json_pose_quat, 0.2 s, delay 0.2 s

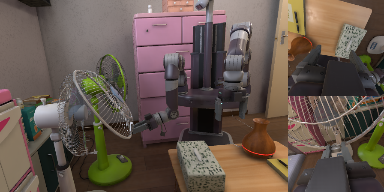R 483 -361 527, 45 -83 -32, -88 -47 -3, 34. L 480 94 637, -1 0 -100, 40 -92 0, 94. Camera 1224 -6 917, -90 -35 -25, -35 94 -6
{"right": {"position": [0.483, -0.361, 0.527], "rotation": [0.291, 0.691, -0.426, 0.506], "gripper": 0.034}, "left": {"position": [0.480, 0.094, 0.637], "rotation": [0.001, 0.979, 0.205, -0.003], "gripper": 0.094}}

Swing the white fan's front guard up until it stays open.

{"right": {"position": [0.447, -0.292, 0.600], "rotation": [0.294, 0.701, -0.420, 0.496], "gripper": 0.029}}
